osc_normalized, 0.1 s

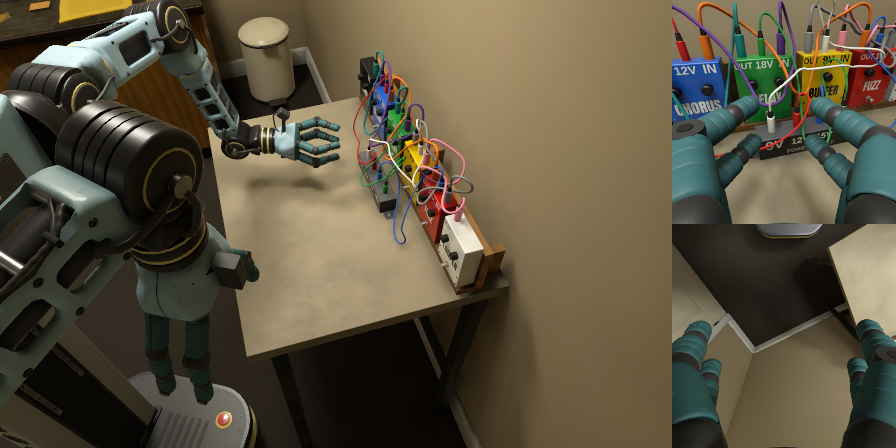R 410 -31 445, 0 0 -100, 0 100 0, 112, tips 19 -66 131, 19 66 131, -19 66 131, -19 -66 131. L 368 607 110, 97 24 -8, 23 -97 -2, 39, tips 18 28 131, 19 -27 131, -19 -27 131, -19 27 131. Base. Camera 601 -224 888, -17 60 -78, 97 23 -4

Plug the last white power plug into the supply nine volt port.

[0.000, 0.000, 0.000, 0.000, 0.000, 0.000, -1.00, 0.000, 0.000, 0.000, 0.000, 0.000, 0.000, 0.000, 0.000, 0.000, 0.000, 0.000, 0.000, -0.020, -0.071, 0.116, -0.014, 0.040, 0.050, 0.19, 0.000, 0.000, 0.000, 0.000, 0.000, 0.000, 0.000, 0.000, 0.000, 0.000, 0.000, 0.000, 0.000, 0.000, 0.000]
